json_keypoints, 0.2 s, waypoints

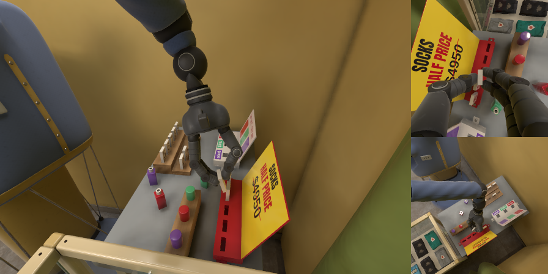R 702 74 983, 36 -27 -89, -90 -36 -25, 4, tips 0 -13 175, 15 13 178, -15 14 178. Camera 792 -251 1308, -30 78 -54, 94 35 -2
{"arm": {"points": [659.2, 106.8, 1090.1, 713.1, 78.6, 986.0, 691.7, 70.0, 980.0], "thumb": [0.0, -12.8, 175.1], "index": [15.2, 13.2, 178.0], "middle": [-15.2, 13.8, 177.7]}}

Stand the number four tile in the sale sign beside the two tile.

{"arm": {"points": [675.1, 99.1, 1065.3, 721.8, 63.7, 960.1, 703.0, 59.1, 955.2], "thumb": [0.0, 8.2, 165.0], "index": [15.2, -7.8, 168.1], "middle": [-15.2, -6.2, 168.8]}}
